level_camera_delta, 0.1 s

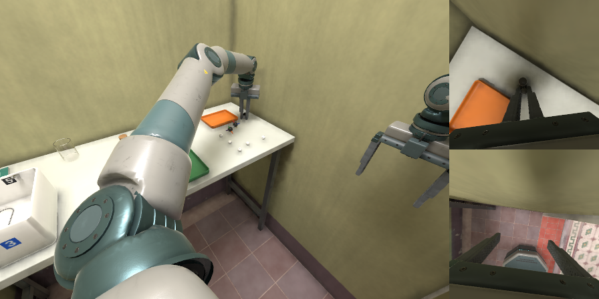R 446 385 348, 0 100 0, 58 0 -82, 128. L 101 439 865, 4 99 14, 97 0 -25, 16. Camera 1253, 0 60 80, 100 0 0

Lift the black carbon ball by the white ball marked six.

R478494515508500505486 L498477494500500500484
